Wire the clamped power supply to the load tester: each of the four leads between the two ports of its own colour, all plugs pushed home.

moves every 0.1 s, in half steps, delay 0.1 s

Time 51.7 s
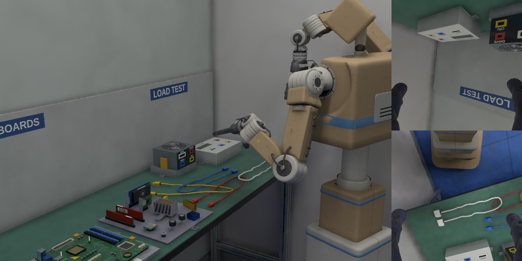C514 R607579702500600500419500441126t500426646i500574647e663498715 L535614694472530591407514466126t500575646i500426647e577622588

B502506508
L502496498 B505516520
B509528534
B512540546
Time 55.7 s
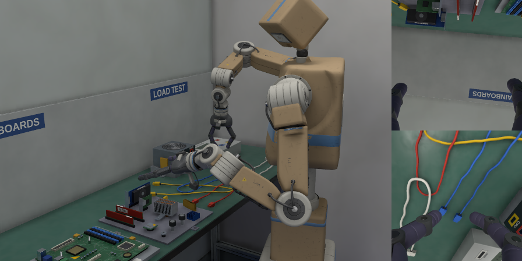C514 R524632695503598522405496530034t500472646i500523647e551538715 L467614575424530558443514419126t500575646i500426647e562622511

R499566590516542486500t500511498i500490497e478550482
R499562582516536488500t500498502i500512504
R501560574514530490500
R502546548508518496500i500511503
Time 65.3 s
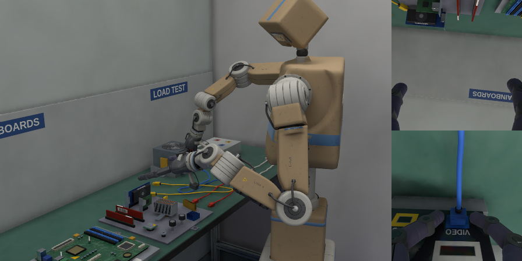C514 R485654710467592520445498416032t500475646i500525646e548557715 L467614575424531558444514419126t500575646i500426647e563622512

R518422492 L508538530494500494500
R516418490 L506534526494500496500
R514422494i500499500 L504522518496500496500
R510432494t500504499i500494498
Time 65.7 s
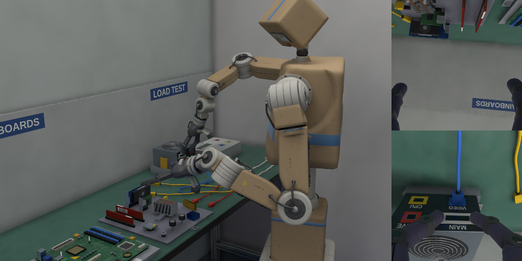C514 R488637708466592520445498416032t500475646i500525646e552545719 L468622581426536556444512418126t500575646i500426647e566624520

R506450496t500500501i500499500
R504472498t500500501
L502498500
R502496500
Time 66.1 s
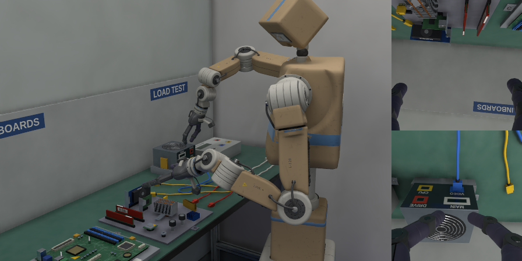C514 R489629707466592520445498416029t500476646i500522646e553541719 L468623582426537556444512418126t500575646i500426647e566624521

hold
hold
hold
L502498496
L502498494
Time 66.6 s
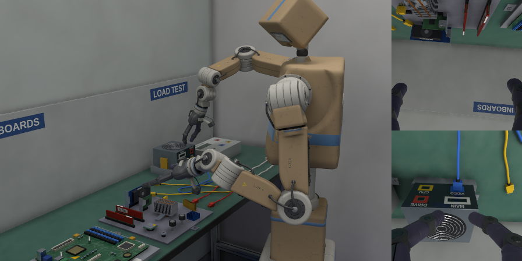C514 R489629707467592520445498416030t500476647i500523646e553541719 L468623582426537556444512418126t500575646i500426647e566624521

hold
hold
hold
B499502497
B497507486
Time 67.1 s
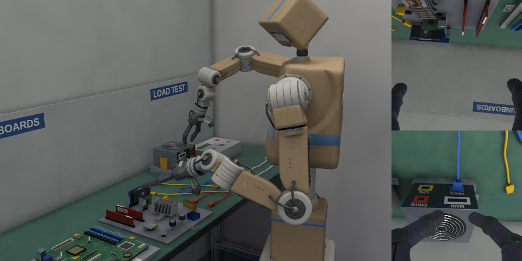C514 R489629707467592520445498416030t500476647i500523646e553541719 L468623581426537556444512418126t500575646i500426647e566624520

B493515468
B490522452
B488527442
B487529438
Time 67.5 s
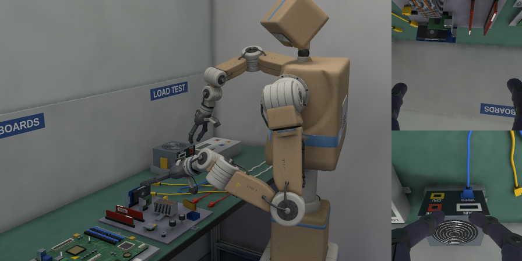C514 R498629710468592523438498421030t500476647i500523646e564541716 L468623586431537562437512423126t500575646i500426647e560624516

B488526445
B491520457
B495511475
hold
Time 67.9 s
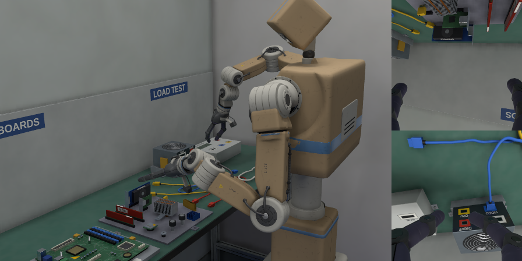C514 R517628710472592528427499432030t500476647i500523646e582541707 L467623593442537572426513434126t500575646i500426647e546624511

hold
hold
hold
hold
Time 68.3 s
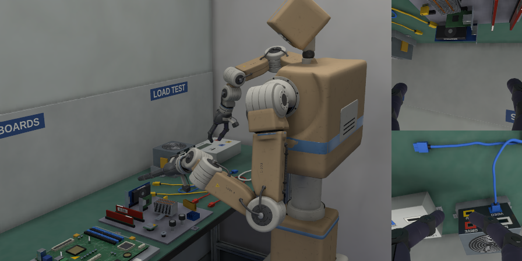C514 R519629711473592528425498433030t500476647i500523646e584541706 L467623595443537573425512435126t500575646i500426647e545624510

hold
hold
hold
R506500500500504506500
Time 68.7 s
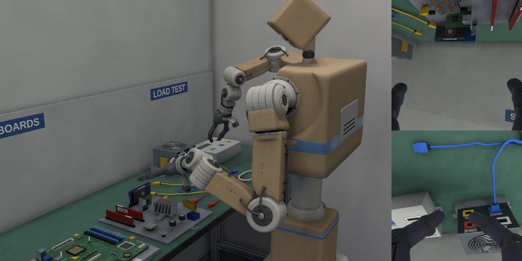C514 R519629711473592528426498433030t500476647i500523646e584541706 L467623594443537573425512435126t500575646i500426647e545624510

R510502498500510514500
R516506498500520528500
R520510500502528538500
R522512500502532544500
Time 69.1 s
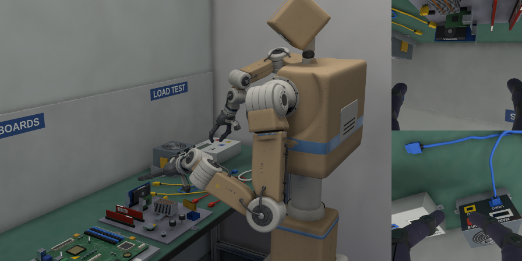C514 R521630711463587532420488442030t500476647i500523646e588543709 L467623594443537573425512435126t500575646i500426647e545624510

R520512500500534548500
R520514500500534548500
R520514500502534546500
R518516500502534546500e510550504
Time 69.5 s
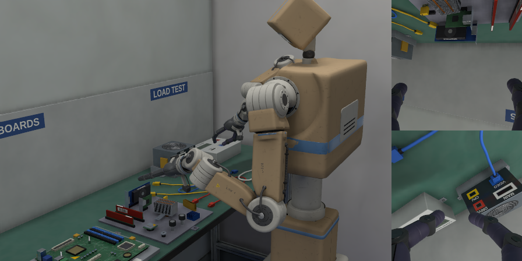C514 R524633712446572544417460462030t500476647i500523646e596551714 L467623594443537573425512435126t500575646i500426647e545624510

R518518500500536548500e504550498
R522520500500542550500e492560492
R524522500498546550500e486566484
R520524500496546542500
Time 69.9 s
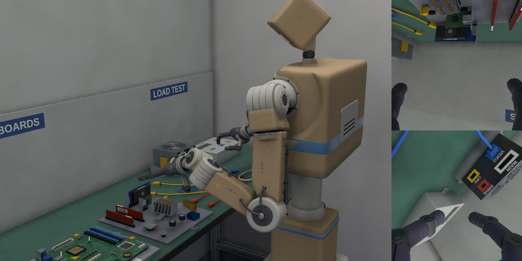C514 R528637713440551561428433485030t500476647i500523646e597563714 L467623594443537573425512435126t500575646i500426647e545624510

R520526500492546532500
R516522498488540516500
R512516500486530504500
R508510500486520496500
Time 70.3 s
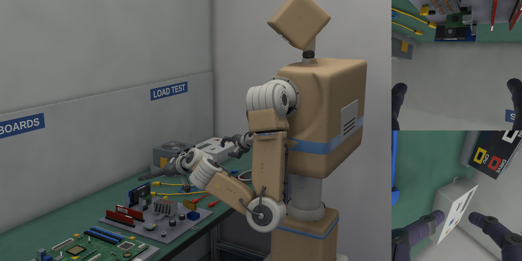C514 R532643713453546575440421512030t500476647i500523646e600581710 L467623594443537573425512435126t500575646i500426647e545624510

R506506500486516492500
R504504498484512488500
R502504498484510488500
R502502500484512486500
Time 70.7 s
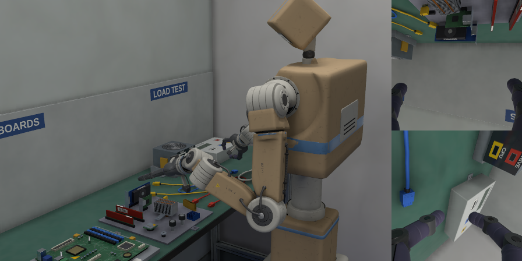C514 R533645713466558574437427528030t500476647i500523646e608595705 L467623594443537573425512435126t500575646i500426647e545624510

R502502500482512482500
R502502500480512478500
R502502502478514476500
R502504502472516472500
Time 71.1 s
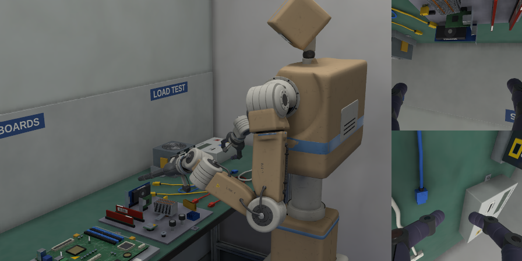C514 R534647713482573566431443544030t500476647i500523646e610608694 L467623594443537573425512435126t500575646i500426647e545624510

R502506502468516466500
R502508500466516462500
R500508500466514462500
R500510498468512466500
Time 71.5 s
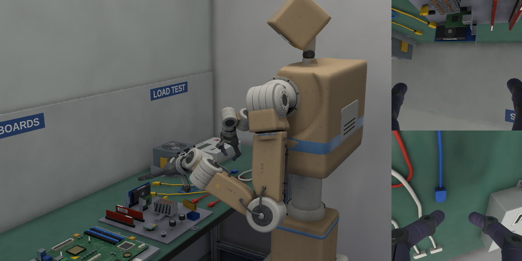C514 R535650713509588547427474563030t500476647i500523646e598612680 L467623594443537573425512435126t500575646i500426647e545624510

R502514498472512472500
R504516500482508482500
R506514500492504490500
R506508500
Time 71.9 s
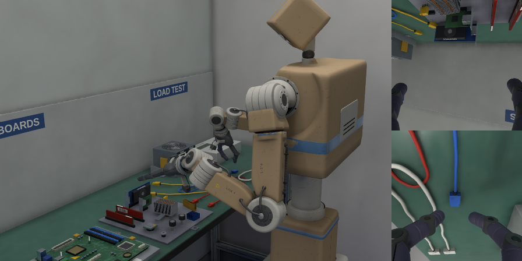C514 R535654712528591529429499570030t500476647i500523646e585606678 L467623594443537573425513435126t500575646i500426647e545624510

hold
hold
hold
hold
R508520506
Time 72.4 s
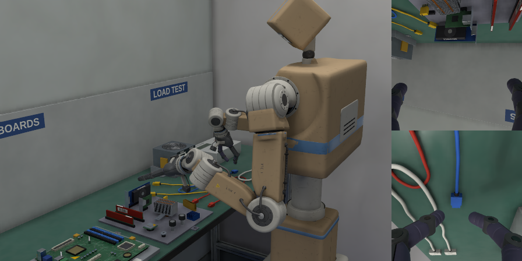C514 R536655712529591529429500571030t500476647i500523646e584606678 L467623594443537573425512435126t500575646i500426647e545624510

R514540510
R516546510
R514538510
R512530508
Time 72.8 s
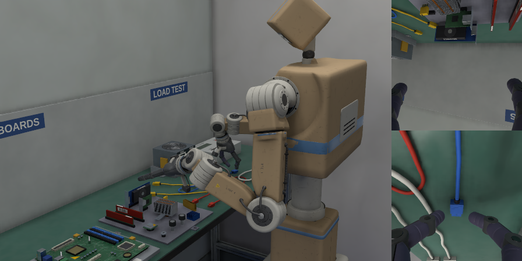C514 R538663714529591529429500571030t500476647i500523646e586607678 L467623594443537573425512435126t500575646i500426647e545624510

R508522504t500506499i500496500
R504512500500498502500
R502508500t500506499i500496500
Rt500505500i500496500
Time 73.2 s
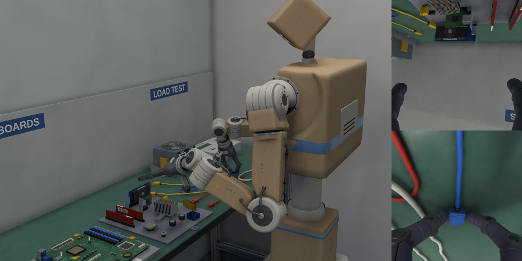C514 R539667715528591529429500570022t500481646i500520646e587607679 L467623594443537573425512435126t500575646i500426647e545624510

Ri500496500
Rt500498500i500496500
Rt500505498i500492497
Rt500517492i500476488
Rt500529485i500463478
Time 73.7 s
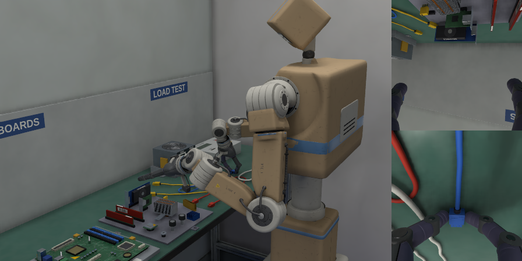C514 R539668715528591529429500570018t500482646i500517646e587607679 L467623594443537573425512435126t500575646i500426647e545624510

R502494498t500523488i500469483
R502480498t500516493i500477490
R500462502t500513495i500482493
R490440520500504508500
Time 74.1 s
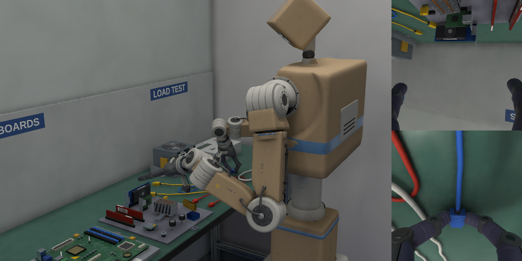C514 R539666715528591529429500570014t500485645i500516645e587607679 L467623594443537573425512435126t500575646i500426647e545624510

R480424542500508516500t500513495i500481492
R475426568500514528500
R471434588500520538500
R475442602500524546500t500515494i500479491
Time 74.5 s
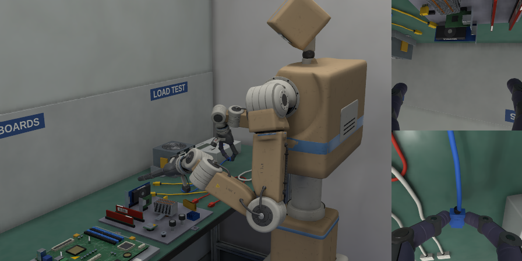C514 R534653723519594528433492574015t500485645i500516646e586604682 L467623594443537573425513435126t500575646i500426647e545624510

R481448606498528550500t500518492i500475488
R487456604496532554500t500521490i500470485
R491464598496534558500t500524487i500467481
R499472588495536560500t500526486i500463478
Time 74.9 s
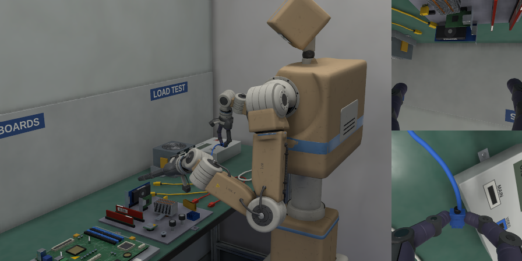C514 R529642746490596525456474586014t500485645i500516646e586599689 L467623594443537573425512435126t500575646i500426647e545624510

R503476580495538562500t500529483i500460474
R505482566493538560500
R508488554492536558500t500528484
R508492544492536556500
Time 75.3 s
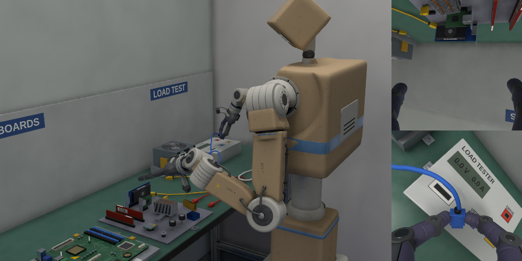C514 R528637763456586527495468595013t500486645i500516646e587599689 L467623594443537573425512435126t500575646i500426647e545624510

R510496536492536554500
R510498530492536554500e488508478
R512500524490534554500t500523488i500466481
R512506518490534552500t500517492i500474487
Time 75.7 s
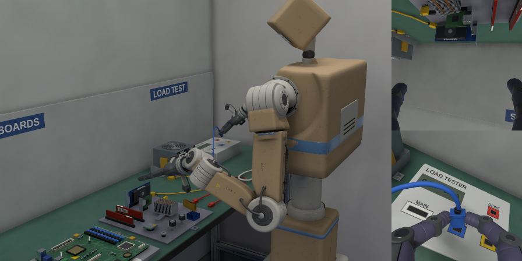C514 R529636772433565537531479593013t500486645i500516646e584601685 L467623594443537573425512435126t500575646i500426647e545624510

R512512514492530548500t500512495i500481492
R510518508494522534500
R508520504498512518500
R506514500
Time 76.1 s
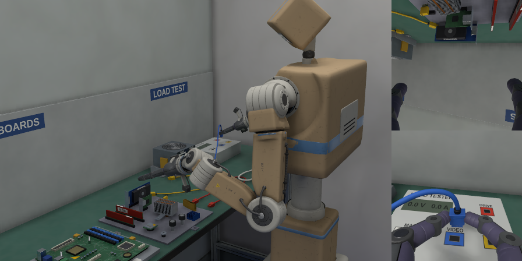C514 R530639776424543548553498585015t500485645i500516646e582601682 L467623594443537573425512435126t500575646i500426647e545624510

hold
hold
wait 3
R502494498
hold
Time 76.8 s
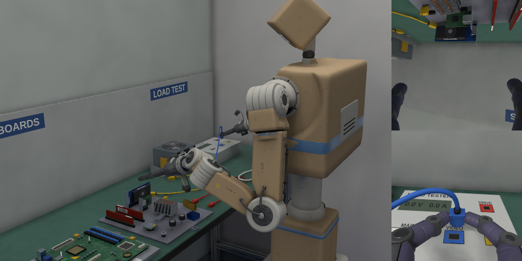C514 R531641776424541550555500584015t500485645i500516646e583602682 L467623594443537573425512435126t500575646i500426647e545624510

hold
R500496498
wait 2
R502500496498500500500
R502506496498502502500
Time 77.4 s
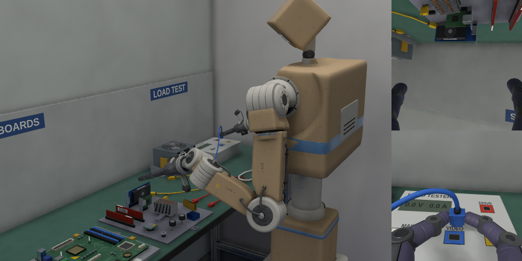C514 R531641776424541550555500584015t500485645i500516646e583602682 L467623594443537573425512435126t500575646i500426647e545624510

R502516496498502502500
R502524494498502500500
R502524496498502500500
R502520496
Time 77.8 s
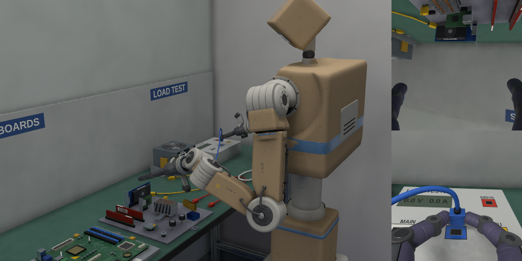C514 R531645775424542550556501583015t500485645i500516646e584603682 L467623594443537573425512435126t500575646i500426647e545624510

R502514498
R502510498
R502508498
R502506498
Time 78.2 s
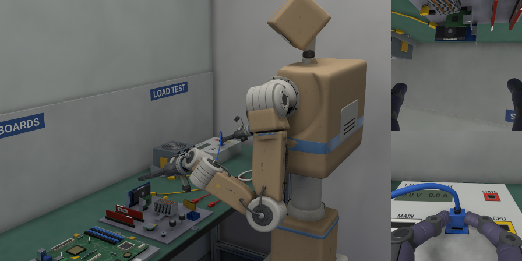C514 R531649775424542550556502583015t500485645i500516646e585603683 L467623594443537573425512435126t500575646i500426647e545624510

R500504498
R500504498
hold
R502500498t500517493i500477490
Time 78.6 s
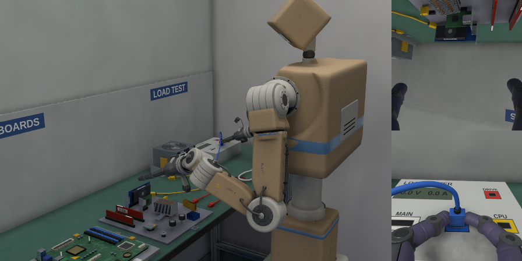C514 R531650775424542550556501583015t500485645i500516646e586604684 L467623594443537573425512435126t500575646i500426647e545624510

Rt500520491i500473487
Rt500522489i500469483
Rt500526486i500463478
R500504498t500529483i500460474
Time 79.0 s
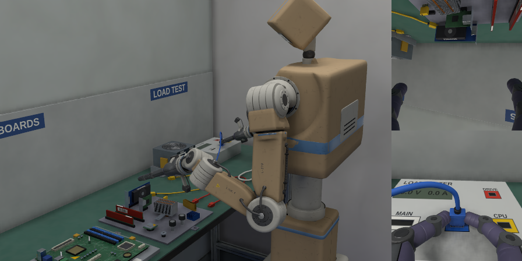C514 R531650775424542550556501583014t500485645i500516646e586604684 L467623594443537573425512435126t500575646i500426647e545624510

R500510500
R500514500t500528484
R500516498
R500518498
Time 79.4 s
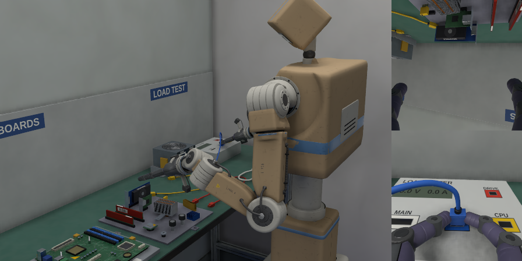C514 R531651775424541551556501583013t500486645i500516645e587604685 L467623594443537573425512435126t500575646i500426647e545624510

R500518498
hold
R500516500
hold
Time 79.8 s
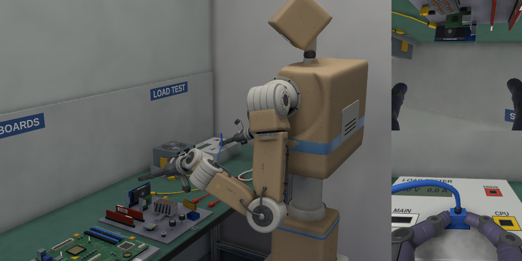C514 R531652775424541551556501583013t500486644i500516645e589604686 L467623594443537573425513435126t500575646i500426647e545624511

hold
R500508498t500521489i500468483
R500500498t500508497i500488496
R500498498t500499500i500501500
Rt500497500i500503500
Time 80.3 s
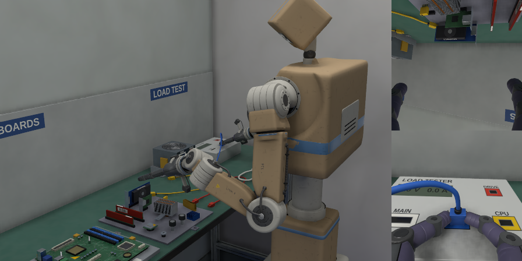C514 R531652775424541551556501583014t500485645i500516645e588604685 L467623594443537573425513435126t500575646i500426647e545624511

Rt500495500i500504500
Rt500492501i500506501
Rt500493501i500506501
Ri500504501
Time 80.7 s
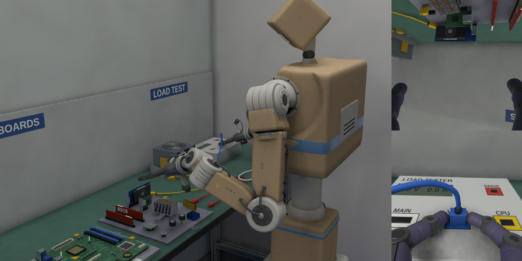C514 R530652775424542550556502583024t500480645i500521646e588604685 L467623594443537573425512435126t500575646i500426647e545624510

R504492496
R516476488 L502498500504500496500
R532456478 L504500506510502488500
R546436468 L506504518518504476500
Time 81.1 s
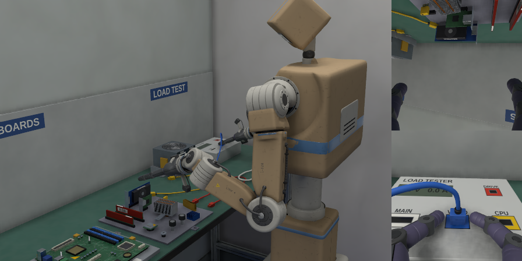C514 R532650775424542550556502583032t500476646i500525647e586604683 L467623594443537574425514435126t500575646i500426647e545624510

R552426464 L508506528524504468500
R548426468 L508504526522504472500
R540432476 L508502518516504480500
R528448484 L504500508508502490500
